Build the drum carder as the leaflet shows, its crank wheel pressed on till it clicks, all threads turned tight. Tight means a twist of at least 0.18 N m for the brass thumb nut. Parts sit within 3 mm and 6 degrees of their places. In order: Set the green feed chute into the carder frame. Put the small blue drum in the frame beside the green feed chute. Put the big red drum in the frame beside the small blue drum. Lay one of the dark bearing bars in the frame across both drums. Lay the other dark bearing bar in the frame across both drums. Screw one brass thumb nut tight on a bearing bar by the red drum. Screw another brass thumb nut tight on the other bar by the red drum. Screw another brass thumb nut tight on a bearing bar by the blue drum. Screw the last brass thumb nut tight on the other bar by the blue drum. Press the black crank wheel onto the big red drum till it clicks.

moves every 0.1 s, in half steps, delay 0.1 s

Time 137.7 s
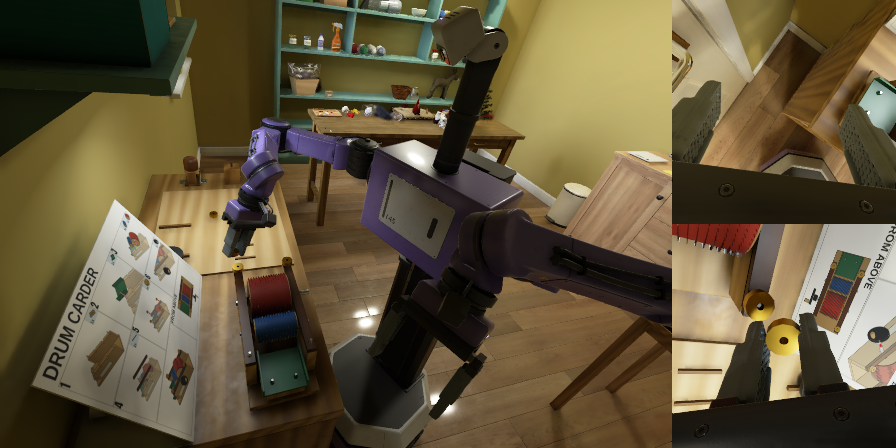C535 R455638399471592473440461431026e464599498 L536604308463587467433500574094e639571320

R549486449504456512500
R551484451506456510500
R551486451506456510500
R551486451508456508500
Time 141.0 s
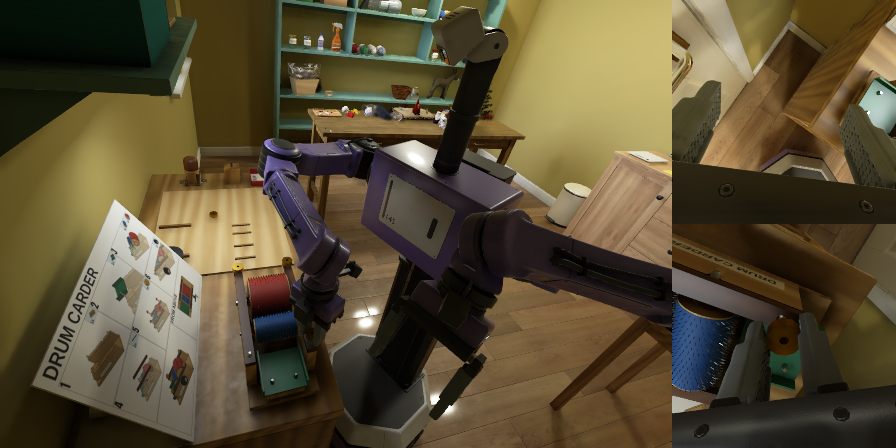C535 R506646352500600500578500438026e477589431 L536604308463587467433500574094e639571320

R500510502
R500510500e500514496
R500512500
R500512500
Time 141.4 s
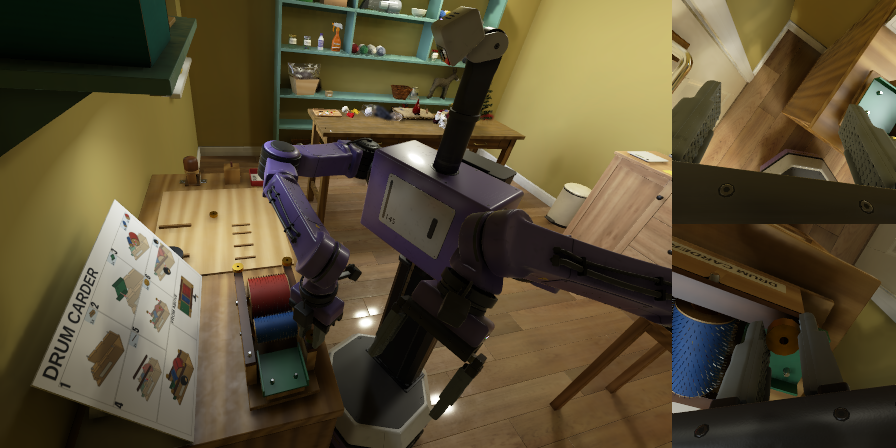C535 R506648352500600501578501437026e477590431 L536604308463587467433500574094e639571320

R500510500
R500510500
hold
R500504500
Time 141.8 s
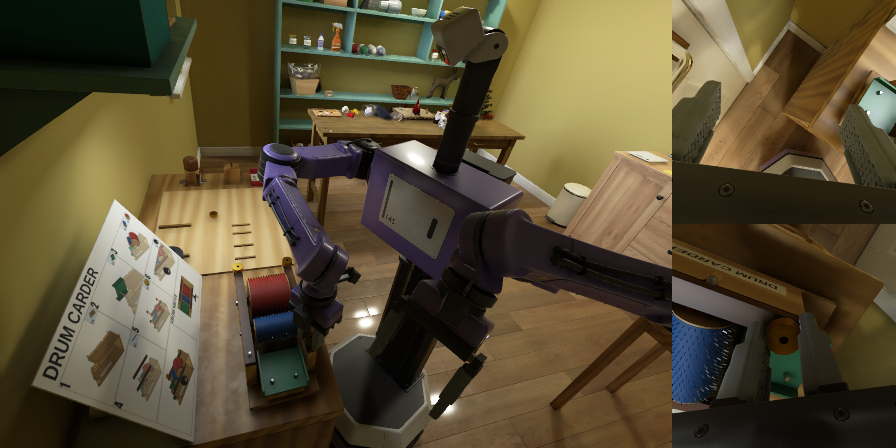C535 R506650352500600501578500437025e477592431 L536604308463587467433500574094e639571320

hold
hold
R500500500
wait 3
R500502500500544500504
R500504500500590500500
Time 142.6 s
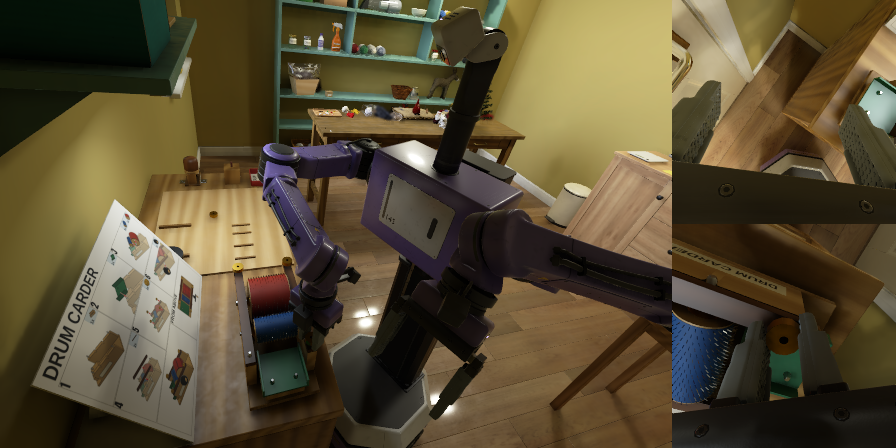C535 R506650352500600501577501436025e477592431 L536604308463587467433500574094e639571320

R500504500500624500500
R500504500500632500500
R500504500500634500500e498528498
R500504500500634502500
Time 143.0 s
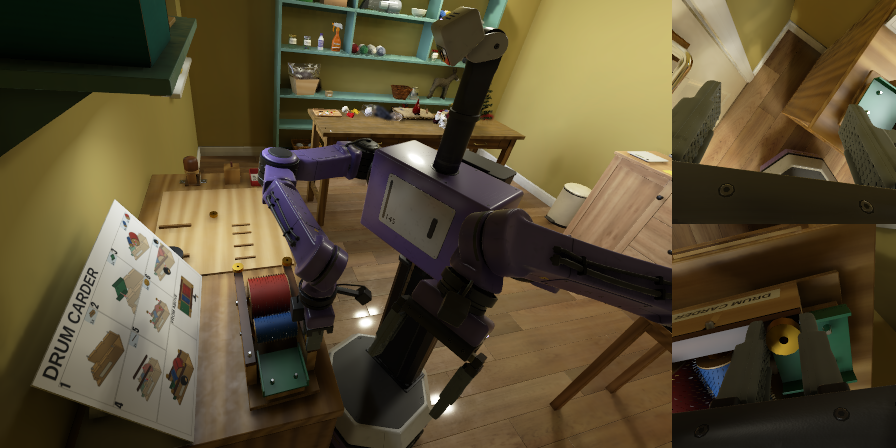C535 R506650352500600501516501401025e476594431 L536604308463587467433500574094e639571320

R500504500502634502500
R502504500500634500500
R502504498500634500500e500532496
R502504498500634500500
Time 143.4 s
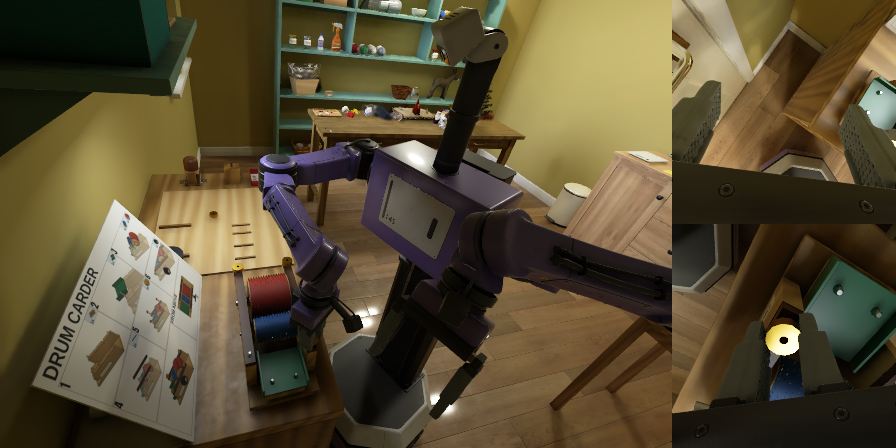C535 R506650353500600501439501421025e476598430 L536604308463587467433500574094e639571320

R500504498500634502500
R500504498500634502500
R500504498500634502500e504538500
R500504498500634500500
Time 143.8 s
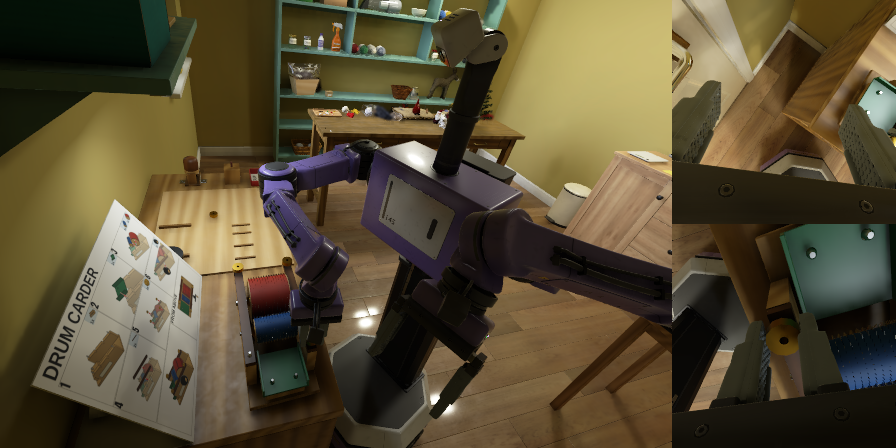C535 R506650353500600501400500491025e476603430 L536604308463587467433500574094e639572320

R500504500500634500500
R500504500500634500500
R500504500500634502500
R500504500500634502500
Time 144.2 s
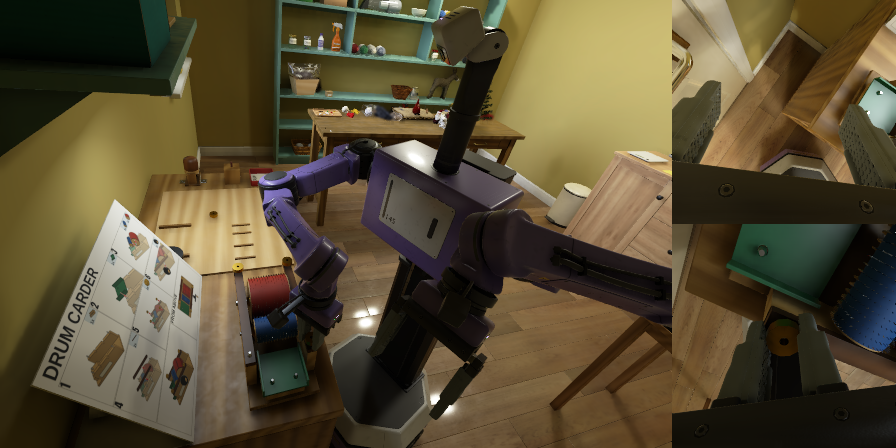C535 R506650352500600501425500567024e477609430 L536604308463587467433500574094e639571320

R502504500500634502500
R502504500500634502500
R502504500500634500500e516538492
R502504498500632500500
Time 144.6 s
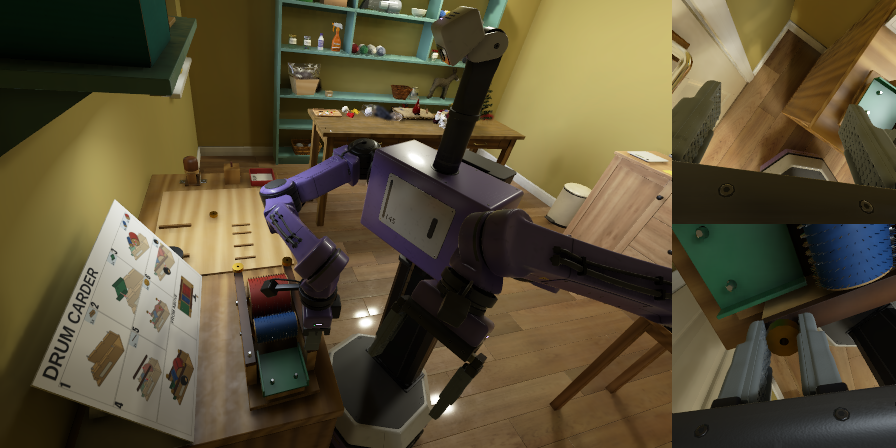C535 R506650353500600501498499600024e479614429 L536604308463587467433500574094e639571320

R502504498500634500500
R502502498500634500500
R502502498500634500500
R502502498500626500500e512520496
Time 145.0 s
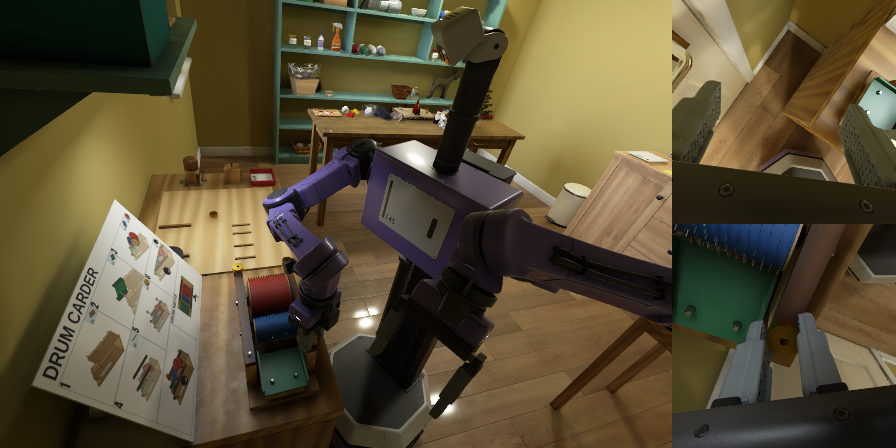C535 R506650353500600501571499570024e482620428 L536604308463587467433500574094e639571320

R500502498500588500500
R500504498500538500510
R500504498500470500500
R500502498500418500500
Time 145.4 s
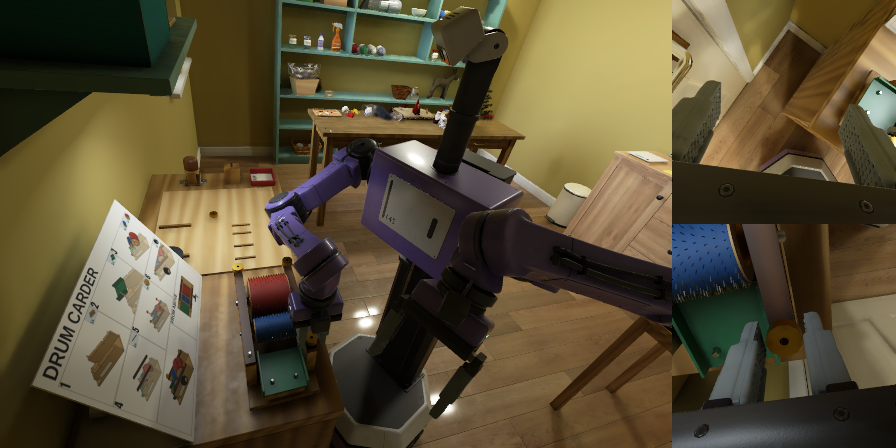C535 R506650353500600501595499531034e483623428 L536604308463587467433500574094e639571320

R500498500500386500500
R500498502500376498500
R502500502500374498500
R500500500500372498500
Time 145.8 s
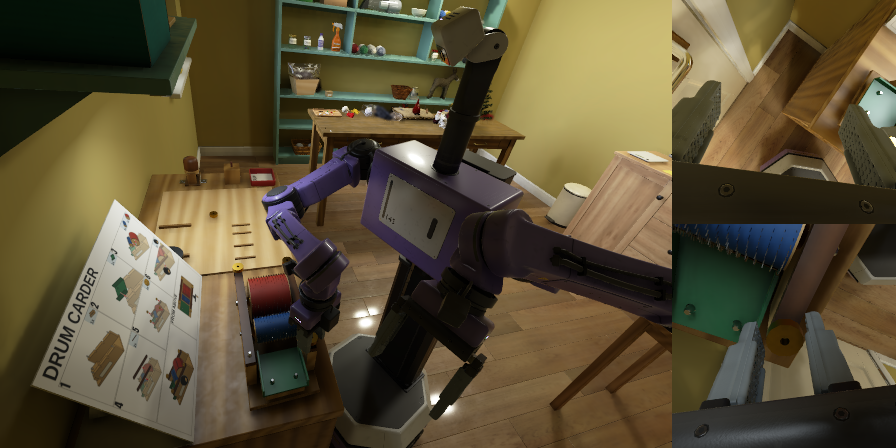C535 R506650352500600501555499584034e481619428 L536604308463587467433500574094e639571320

R500500500500372498500
R500500500500372498500
R500500500500374498500
R500498500498374498500
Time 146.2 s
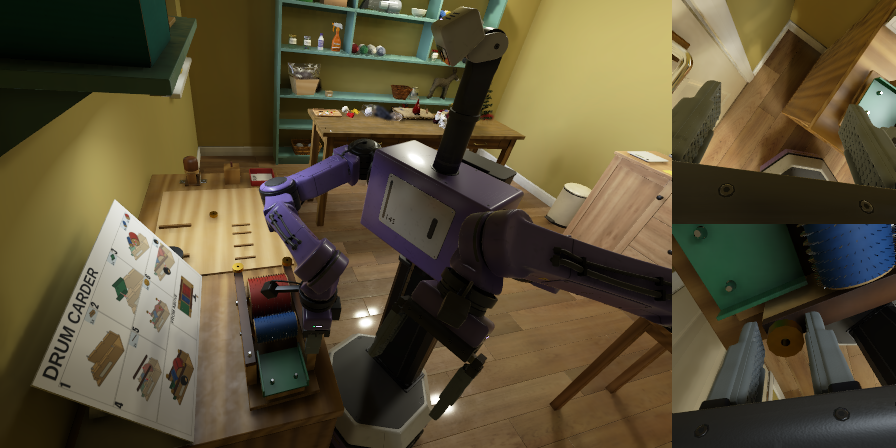C535 R506651352500600501479499598034e479613429 L536604308463587467433500574094e639571320

R500498502500374498500
R500500502500372498500
R500500500500372498500e496478502
R500500500498374498500
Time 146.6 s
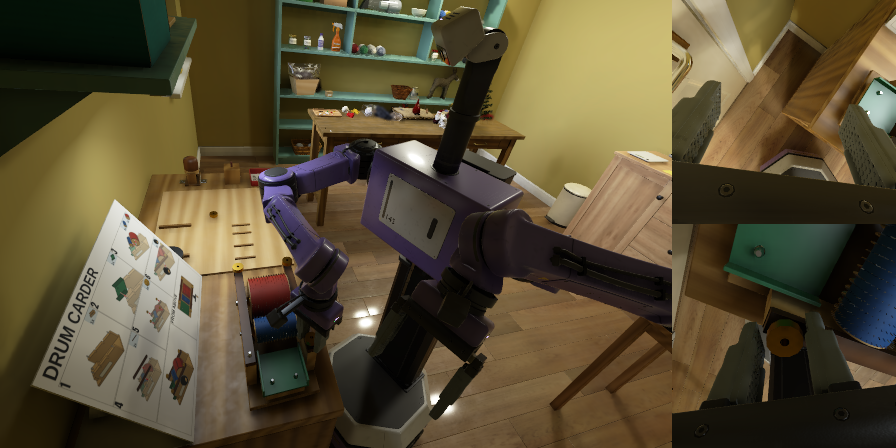C535 R506651352500600501416499554034e477607430 L536604308463587467433500574094e639571320

R500500500500374498500
R500498500500372498500
R498500500500372498500
R500500500498372498500
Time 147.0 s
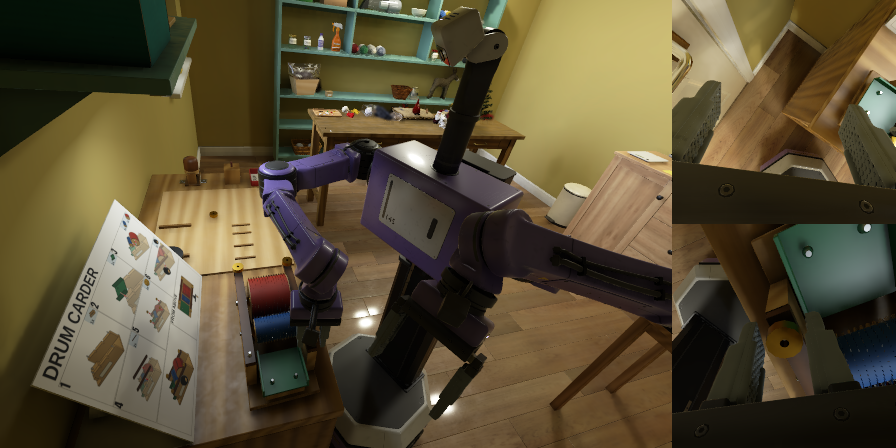C535 R506650352500600501402501479034e477602430 L536604308463587467433500574094e639571320

R500500500498374498500
R500500502500374498500
R498498500500374498500e502480498
R500498500500372498500
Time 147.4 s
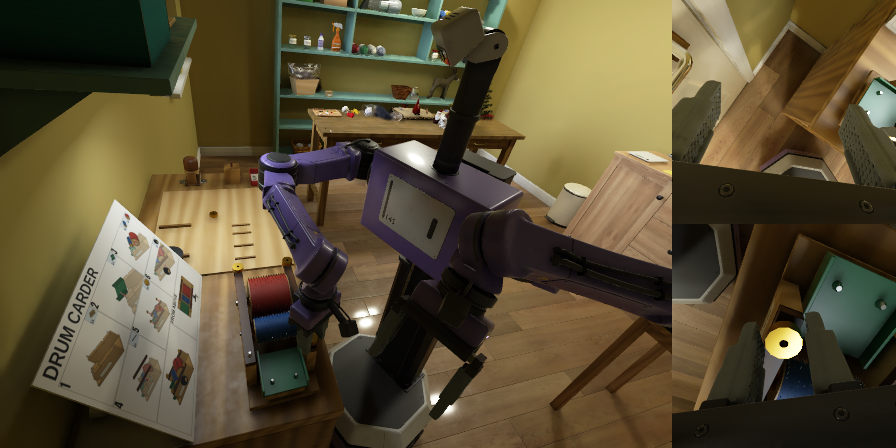C535 R506651352500600501445501416034e476597430 L536604308463587467433500574094e639571320

R500500500500372498500
R500500500500380500500
R500500500500416500500
R500500500500464500486
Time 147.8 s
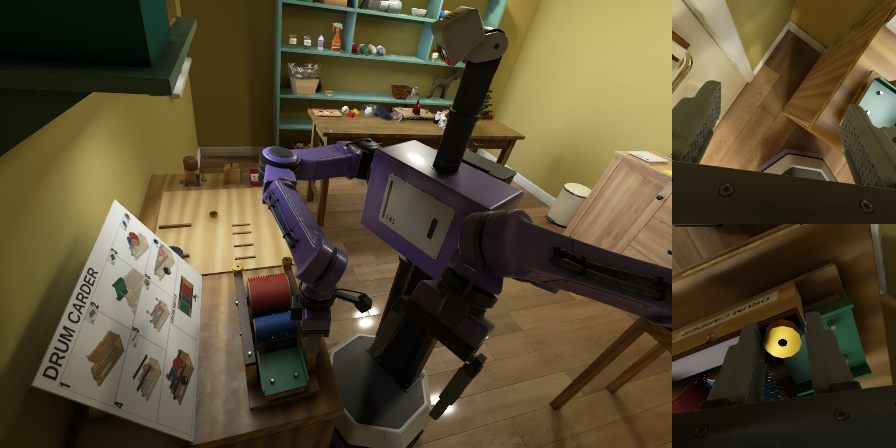C535 R506651352500600501517501402034e477594430 L536604308463587467433500574094e639571320

R500500502500532500500
R500500500500586500500
R500500500500618502500e496528502
R500500500500628502500
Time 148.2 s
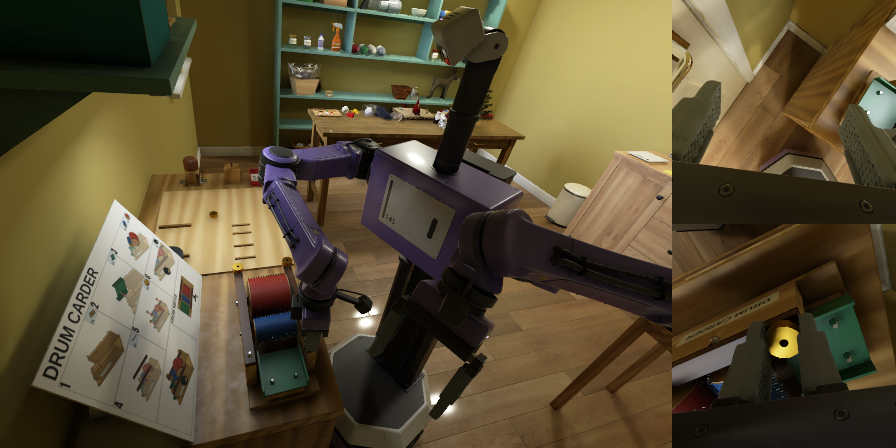C535 R506651352500600501496501400024e477593430 L536604308463587467433500574094e639571320

R500500500500630502495
R500500500500630502500
R500500500500630502500
R500500500500630502500
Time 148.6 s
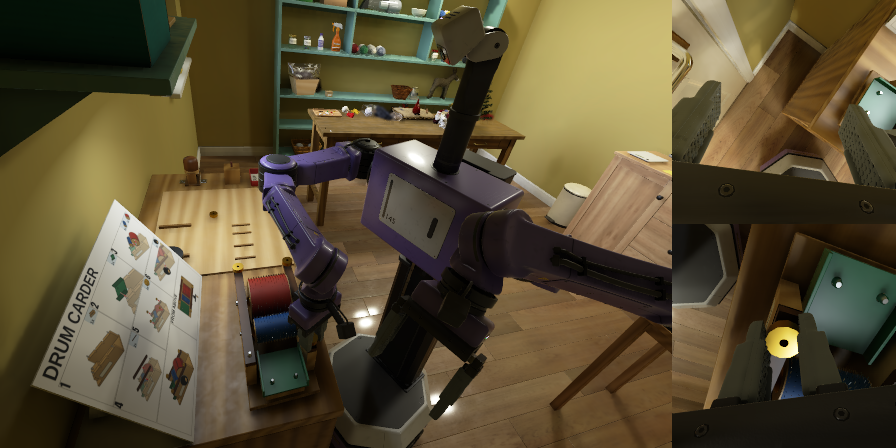C535 R506651352500600502426501433024e476598430 L536604308463587467433500574094e639571320

R500500500500630502500
R500500500500630502500
R500500500500630502500e504532496
R500500500500630502500
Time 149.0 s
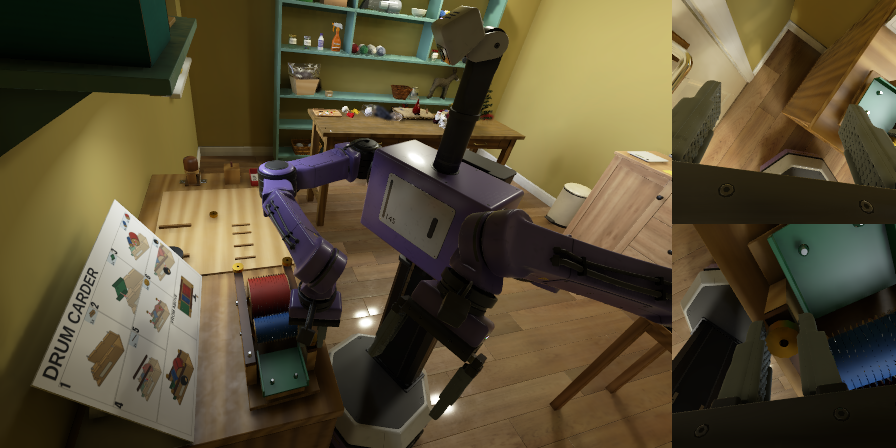C535 R506651352501600501400501507024e476602430 L536604308463587467433500574094e639571320

R500500500500630502500
R500500500500630502500
R500500500500630502500
R500500500500630502500
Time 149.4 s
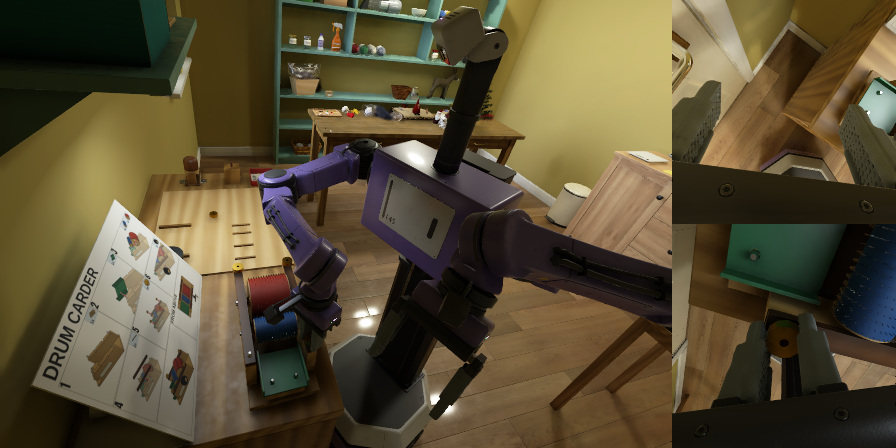C535 R506651352501600501435500576024e477608430 L536604308463587467433500574094e639571320

R500500500502630502500e512534494
R500500500502630502500
R500500500502630502500
R502500500500630502500
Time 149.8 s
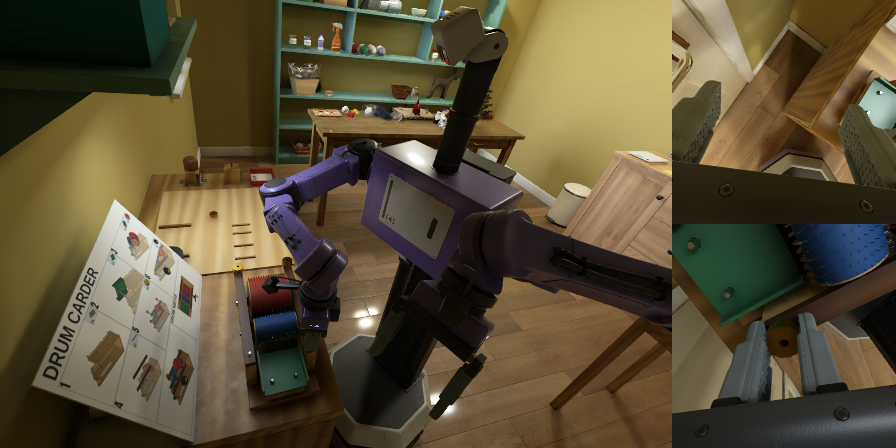C535 R506651353500600501510499600024e479614429 L536604308463587467433500574094e639571320

R502500498500630502500
R502500498500630500500
R500500498500630500500
R500498498500622500500
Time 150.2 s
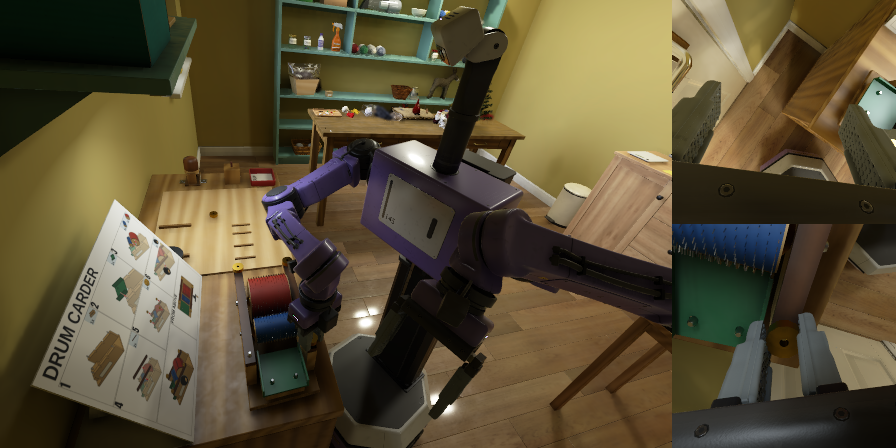C535 R506651353500600501578499562024e481619428 L536604308463587467433500574094e639571320

R500498498500584500500
R500498498498542500500
hold
hold
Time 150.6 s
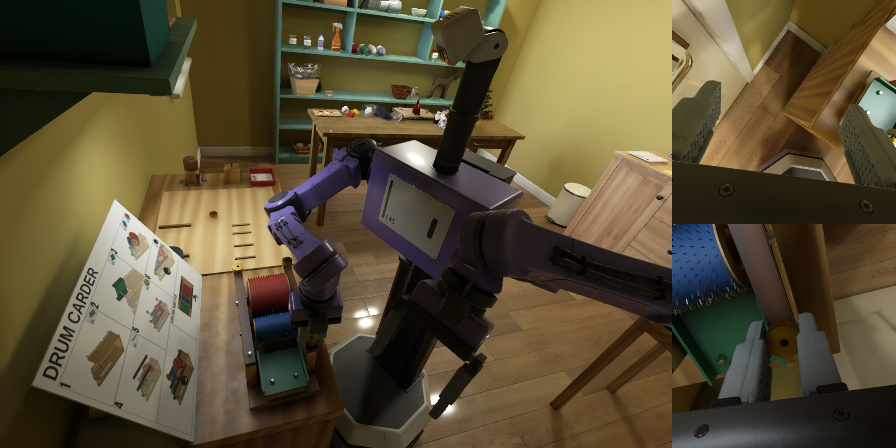C535 R506651353501600501598499520024e483623428 L536604308463587467433500574094e639571320

hold
R500498498500456500510
R500498498500412500500
R500498498500380500500
